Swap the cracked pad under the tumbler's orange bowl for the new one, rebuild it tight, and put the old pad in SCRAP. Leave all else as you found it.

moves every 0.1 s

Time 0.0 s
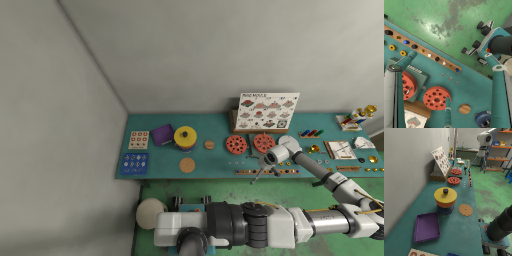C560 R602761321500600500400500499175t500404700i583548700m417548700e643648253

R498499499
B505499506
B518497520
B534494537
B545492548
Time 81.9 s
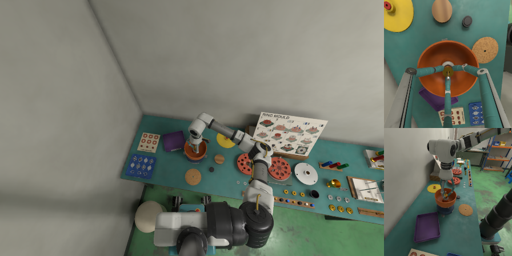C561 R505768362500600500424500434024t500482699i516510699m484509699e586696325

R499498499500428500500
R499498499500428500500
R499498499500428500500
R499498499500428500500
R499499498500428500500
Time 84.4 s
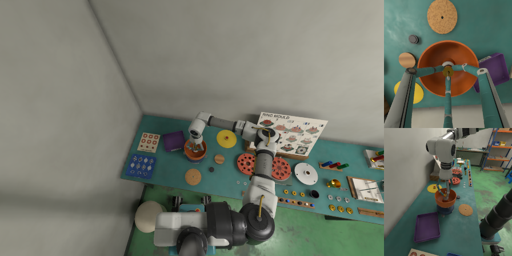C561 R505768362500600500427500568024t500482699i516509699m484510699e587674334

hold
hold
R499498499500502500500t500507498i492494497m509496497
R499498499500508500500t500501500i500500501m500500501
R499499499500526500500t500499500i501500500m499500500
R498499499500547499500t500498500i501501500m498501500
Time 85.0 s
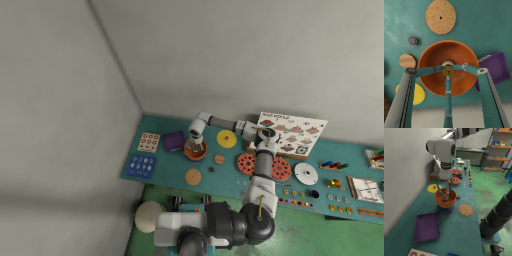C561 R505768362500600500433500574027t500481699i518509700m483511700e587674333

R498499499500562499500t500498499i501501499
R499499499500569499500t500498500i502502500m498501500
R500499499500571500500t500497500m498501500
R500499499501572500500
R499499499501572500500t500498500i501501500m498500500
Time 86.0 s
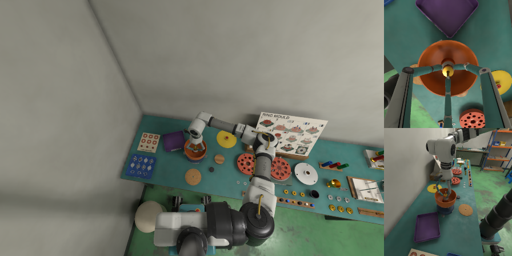C561 R505768362500600499594500534036t500475699i521512700m479512699e587682331

R499499499500572500500
R499499499500572500500
R499499499500572499500
R499499499500572499500e500509496
R499499499500572499500
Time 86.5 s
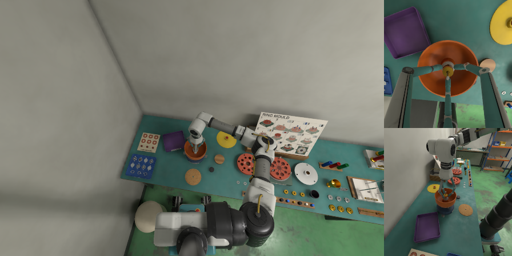C561 R505768362499600500584500446036t500475699i521512700m479512699e587687329

R499499499500572500500
R499499499500572500500
R499499499500572500500
R499499499500572499500
R499499499500572499500
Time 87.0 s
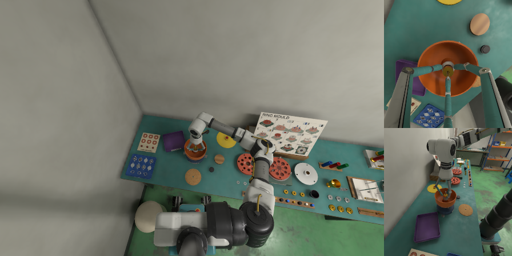C561 R505768362499600500488500401036t500475699i521512700m479512699e587692327

R499499499500572499500
R499499499500571500500
R499499499501571500500
R499499499500572500500t500502500i497499500m502499500
R499499499500572500500t500504500i495498500m504498500
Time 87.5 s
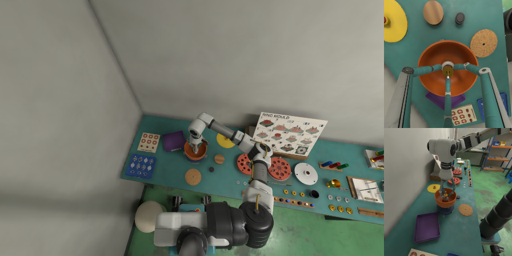C561 R505768362500600500409500458036t500476699i521512700m479512699e586698324

R499499499500568500500t500504500
R499499499500548499500t500504500i496497500m504498500
R499499499500522499500t500504500i499500500m504497500
R499499499500486500500t500504500m499500500
R499499499500457500500t500502499i495498498m503497498
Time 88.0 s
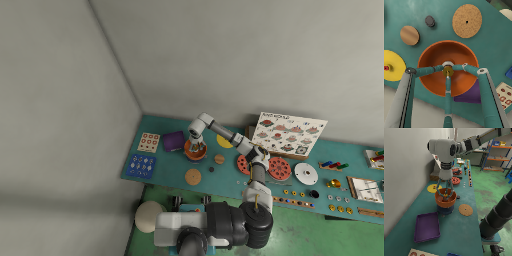C561 R505768362500600500401500513027t500480700i518510700m483510700e584702322

R499499499500438500500t500507498i488493496m510494497
R499499499500431500500t500511496i484489494m517491494
R499498499500429500500m517492494
R499498499500428500500t500512496
R499498499500428500500i485490494m517493494
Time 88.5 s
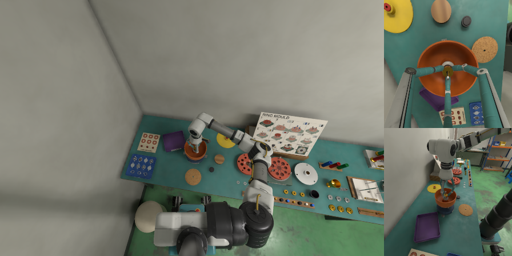C561 R505768362500600500431500428024t500481699i516509699m484509699e586696325

R499498499500428500500
R499498499500428500500i484489494
R499498499500428500500t500512496m517492494
R499498499500428500500i483489494
R499498499500428500500m518491494
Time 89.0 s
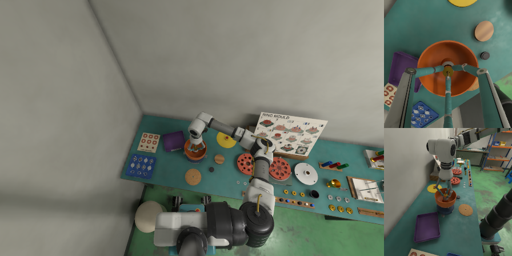C561 R505768362500600500525500403024t500482699i516509699m484510699e587690328

R499497499500428500500
R499497499500428500500
R499497499500427500500
R499498499500427501500
R499497499500428501500
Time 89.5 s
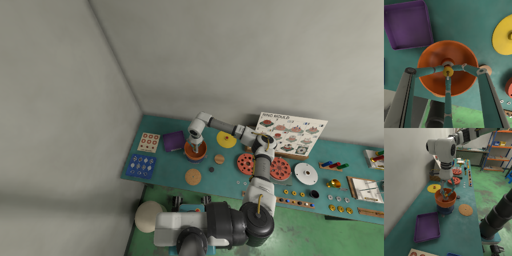C561 R505768362500600500596500471024t500482699i516509700m484510699e587684330

R499497499500428500500
R499497499500428500500
R499497499500428500500
R499497499500428500500
R499497499500428500500
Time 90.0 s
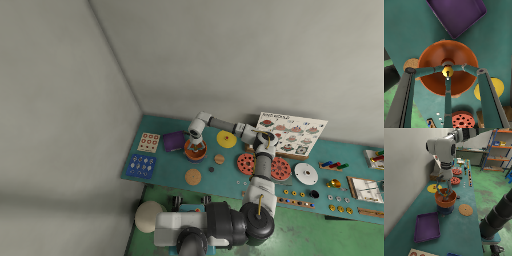C561 R505767362500600500575500567024t500481699i516509700m484510699e587680332

R499497499500427500500
R499497499500427500500
R499497499500428500500
R499497499500428500500i481490493m517491494
R499499499500428500500
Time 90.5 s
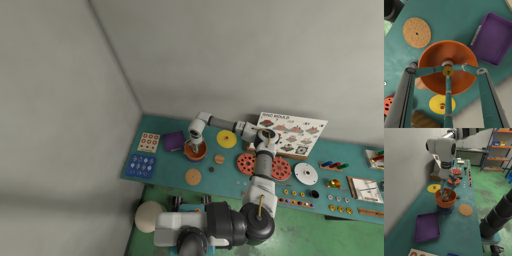C561 R505767362500600500482500598024t500482698i517508700m485511699e587675333

R499499499500431500500i481491493m516489494
R499499498500450500500
hold
hold
hold
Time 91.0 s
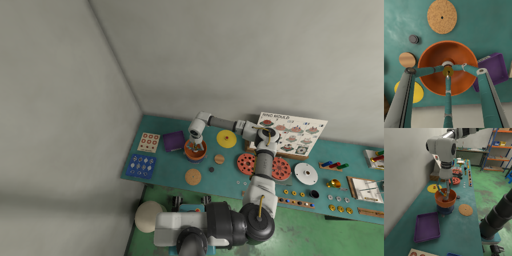C561 R505767362500600500427500568024t500482698i517509700m485510699e587673334

hold
hold
R499489499
R499479499
R499468500i480491493
R500461499
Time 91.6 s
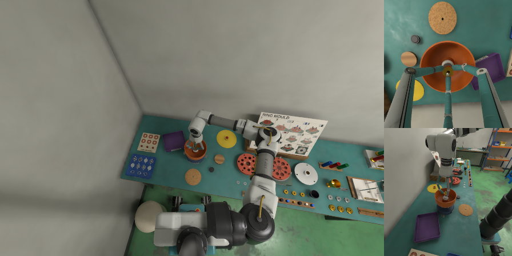C561 R505763361500600500427500568024t500482698i517509700m485510699e587671334

R502452500500503499500
R507449501500507499500
R521460507500510499500
R537480512499511500500
R546508516499511500500
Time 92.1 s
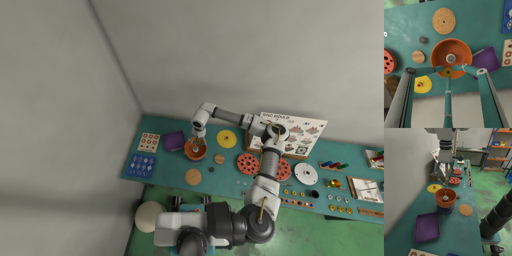C561 R509746363500600501432500573024t500482698i516509700m484510699e593663332

R549529517500511500500
R548545516500511500500
R546550516500511500500
R544553515500511499500
R541555514501511499500
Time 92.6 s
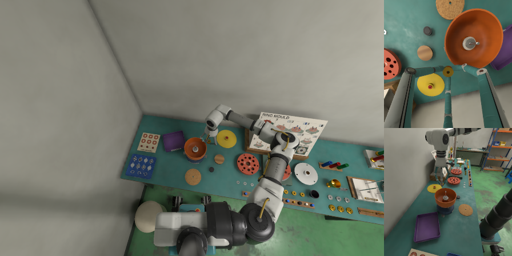C561 R530762371500600499446501584024t500482698i516509700m484510699e603670325

R536557512501511499500
R531559510501511500500e505522490
R524561507501511500500
R517561505501511500500
R510554503501511500500
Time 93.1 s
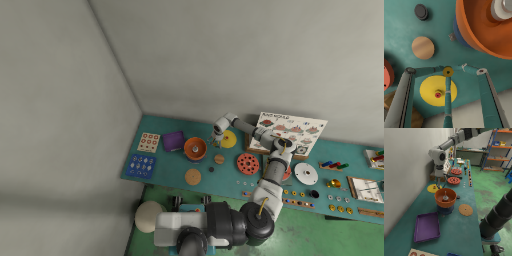C561 R542787375500600499459500591024t500482698i516509700m484510699e604679321

R505544501501511500500
R501530500
R499520499
R499510499
hold
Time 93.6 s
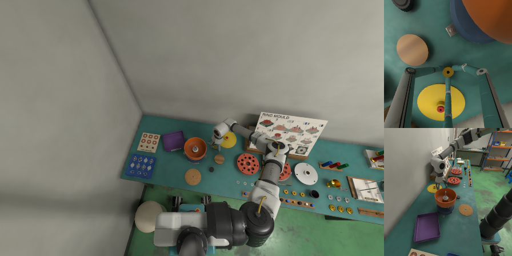C561 R544801376500600500469500595024t500482698i516509700m484510699e601686321

hold
Rt500511497i481490492m518490493
hold
hold
R499499499500502500500t500506499i491495497m509495497
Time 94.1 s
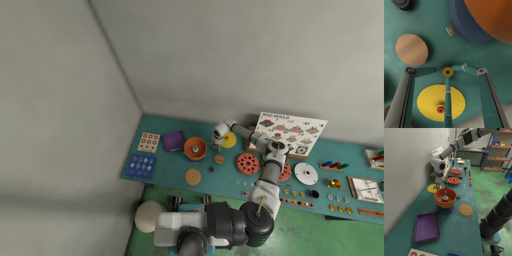C561 R544801376500600500468500595024t500481699i516509699m484510699e601686321

R499499499500504500500t500501500i500500501m500500501
Rt500499499i501501500m499501500
Rt500499499i501501500m498501500
Rt500498499i501501499m498501499
R499497499500501500500t500498500i502501500m498501500
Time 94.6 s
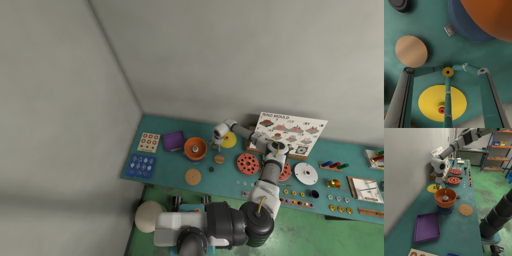C561 R544801376500600500472500596029t500479698i518510700m482511700e601686321

R499489499500503500500t500493501i506504500m494503500
R499478499500505499500t500495501
R499463499500509499500
R499451499500511500500t500498501i502501500m498501500
R499443499500513500500t500492501i506504500m494503500
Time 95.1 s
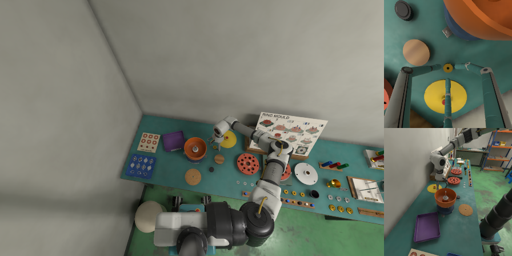C561 R544791376500600500480500598042t500473699i524514700m476514700e604682321

R499439499500513500500t500487500i510506500m489506500
R499438499499514500500t500484500i514508500m485508500
R499438499499514500500t500483500i515509500m484509500
R498437499499514500500t500483500i516509500m484509500
R495437497500513500500t500483500i516509500m485509500
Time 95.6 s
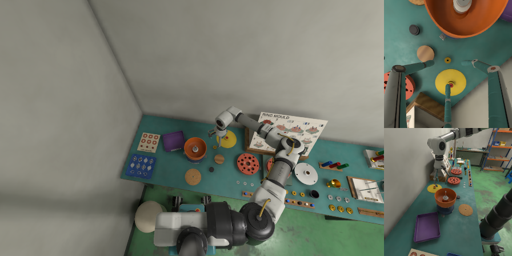C561 R544767376500600500500500600088t500449700i543525700m456525700e609671320

R485438494500513500500t500483500i516509500m485509500
R473441489500513500500t500483500i516509500m485509500
R458451484499514499500t500483500i515509500m485509500
R446462480499514499500t500483499i515509499m485509499e476486521
R437472477499514500500t500483499i515509499m485509499e469491524
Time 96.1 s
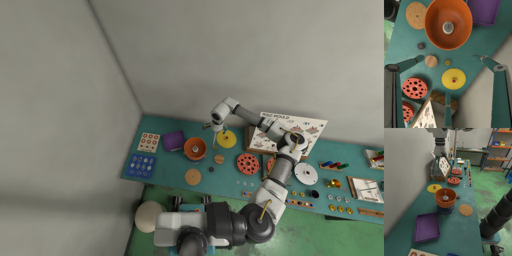C561 R532744372500600500519500598144t500421700i568539700m432539700e606663324

R434479476500513500500t500485500i513507500m487508500e465492525
R435492476500513500500
R440507477500513500500i503502500
R455527482500514500500
R471543488500514500500
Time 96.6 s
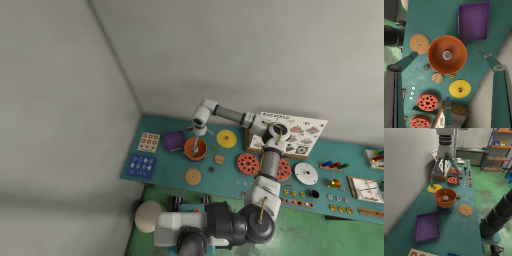C561 R508743363501600500537500593174t500406700i581547700m419547700e591663334

R487551494500514501500
R495552497500513501500
R499547498500513501500
R499540499501513500500t500502500i498498500m501499500
R499530499501509500500t500508500i493496500m506496500
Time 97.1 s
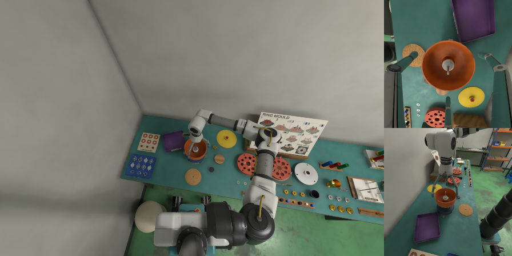C561 R505763362500600499554501584173t500407700i580547700m420547700e587674333

R499520499t500511500i490494500m509494500
R499511499500502500500t500511500i490494500m509495500
Rt500507500i490494500m509495500
Rt500502501i496498501m502499501
Rt500508502i489494503m510494503
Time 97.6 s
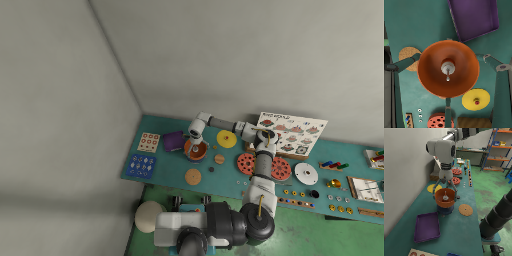C561 R505768362500600500558500581155t500416699i572541699m427542699e587676333

Rt500514503i482490504m517489504
Rt500516503i480489504m520488504
Rm519488503
hold
R500495499
R500486499
R499475499
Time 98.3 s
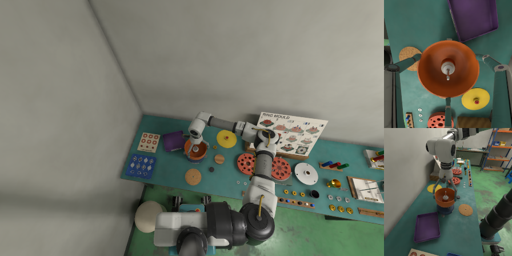C561 R505767361500600500558500581152t500417700i571541700m428542700e587676333

R499464499
R499459498
R499457499
R499456499
R499457499
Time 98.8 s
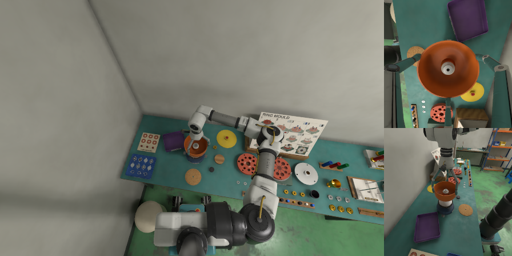C561 R505752362500600500558500581152t500417700i571541700m428542700e588669334

R499455499500501500500
R499452500500504500500
R503452507500506500500i481488503m519487503
R509454519500508500500
R516471532500508500500
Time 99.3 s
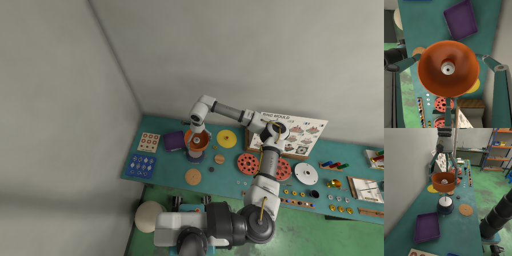C561 R507732365500600500564500577152t500417700i571541700m428542700e590660334

R521496542500509500500
R523521547500509500500
R523536548500509499500
R523543547500508499500
R522546545501508499500
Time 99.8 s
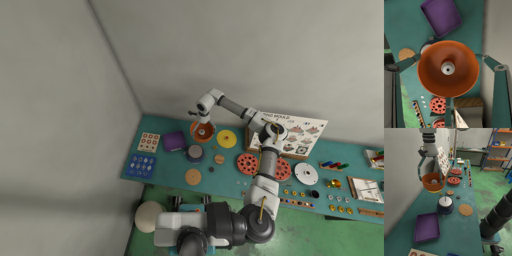C561 R515741383500600499572501569152t500417700i571541700m428542700e589663334

R521548541501508500500
R519551537501508500500
R516555532501508500500
R513558526501508500500
R510560520502509499500
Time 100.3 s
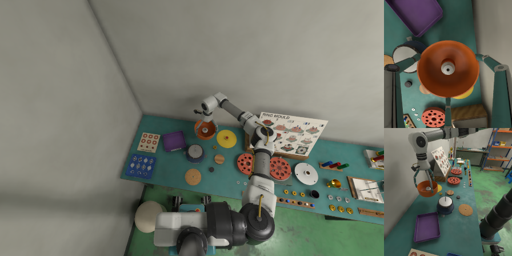C561 R523765399500600498580501560152t500417700i571541700m428542700e583673335

R507560513502509499500i481489503m518486503
R503555507501508500500
R501546503501508500500
R500534501501507500500
R500522499
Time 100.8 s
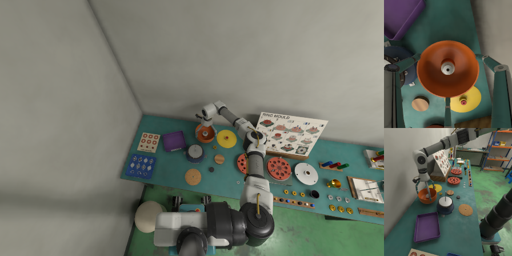C561 R525786402500600499587500550152t500417700i570541700m428541700e576684334

R499513498
hold
hold
hold
R500500499500502500500t500511502i487491502m514491503
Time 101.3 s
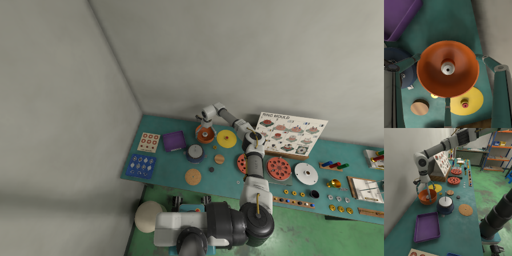C561 R525788402500600500587500549152t500417700i570542700m428541700e575686334

R499500499500503500500t500504501i496497501m505497501
R499500499500503500500t500499500i500501500m499500500
Rt500499500i501501500m499500500
Rt500498500i501501500m498500500
R499497499t500498500i502501500m498501500
